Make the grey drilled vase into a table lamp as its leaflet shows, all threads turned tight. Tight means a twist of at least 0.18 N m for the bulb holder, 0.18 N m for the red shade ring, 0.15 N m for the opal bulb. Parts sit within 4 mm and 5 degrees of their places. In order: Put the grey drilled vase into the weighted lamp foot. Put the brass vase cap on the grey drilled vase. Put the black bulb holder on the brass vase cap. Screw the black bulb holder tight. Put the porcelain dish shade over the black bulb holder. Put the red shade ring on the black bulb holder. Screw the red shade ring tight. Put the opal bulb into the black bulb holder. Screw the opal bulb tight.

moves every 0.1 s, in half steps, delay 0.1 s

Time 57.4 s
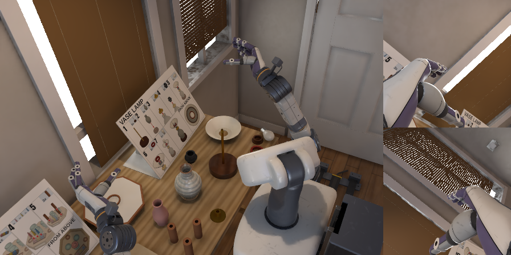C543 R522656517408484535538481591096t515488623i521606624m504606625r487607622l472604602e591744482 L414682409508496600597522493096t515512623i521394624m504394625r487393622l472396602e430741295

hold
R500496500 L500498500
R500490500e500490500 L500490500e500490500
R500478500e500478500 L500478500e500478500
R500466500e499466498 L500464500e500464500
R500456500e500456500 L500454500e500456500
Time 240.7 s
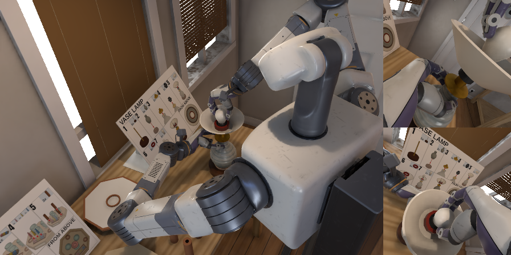C543 R509694476500600499444500583036t514520624i523572625m506572624r490543556l478542550e587607493 L508728476595531497496500400035t514480624i524431626m506428626r490457556l478458551e439701376

R500502504503626499500e371484468
R500502504501628498500
R500502504501628498500e397504469
R500502504501628498500
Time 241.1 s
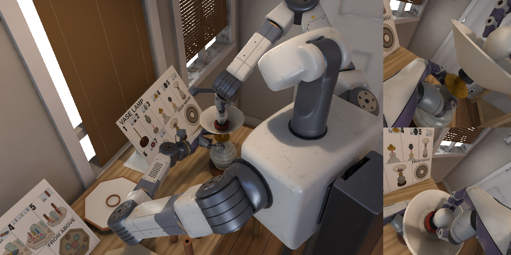C543 R509694476499600500532501595036t514520624i523571625m506572624r490543556l478542550e566606488 L508728476595531497496500400035t514480624i524431626m506428626r490457556l478458551e439701376

R501500503501604498500
R501500503501560498500
hold
hold
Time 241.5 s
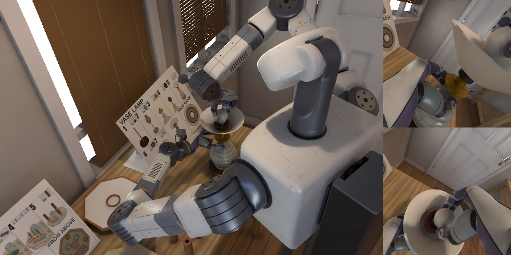C543 R509694476499600500563500577036t514520624i523571625m506572624r490543556l478542550e559608486 L508728476595531497496500400035t514480624i524431626m506428626r490457556l478458551e439701376

Rt505525493
hold
hold
R501500503501494498500t504522495i499491498m500492498
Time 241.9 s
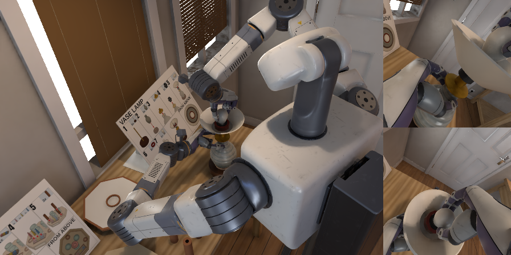C543 R509694476499600500563500577036t514520624i523572625m506572624r490543556l478542550e558608486 L508728476595531497496500400035t514480624i524431626m506428626r490457556l478458551e439701376

R501500503501488498500t501509498i500496499m500497499
R499500502501482498500t499499500i500501500m500501500
R498500504500474500500t499497500i500503500m500503500
R498500504500442500500t499496500i500505500m500505500e529488505
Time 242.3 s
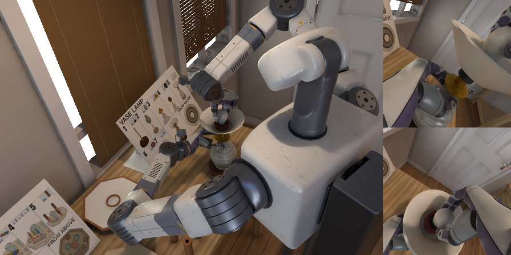C543 R509694476500600501552500585042t514517624i523574625m506574624r490543556l478542550e559608486 L508728476595531497496500400035t514480624i524431626m506428626r490457556l478458551e439701376

R499500502500404500500t500494500i500507500m500507500r500498504l500499503
R500500500501380498500
R500500500500374500500t501498500r500498507l501498506e599496529
R500500500500374500500m501501501r500500504l500499503
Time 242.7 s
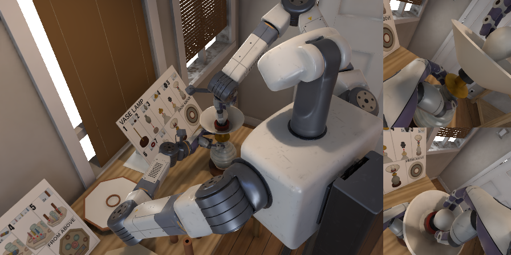C543 R508694477500600500491500600053t514512624i523580625m506580625r490541560l478540554e572606490 L508728476595531497496500400035t515480624i524431626m506428626r490457556l478458551e439701376

R500500500500372500500t500501500r500500504l501498503e630516530
R501498498500374500500t500501500l501499503
R500498500500376500500r500500502e627532518
R498500499499390502500r500500502e599524507
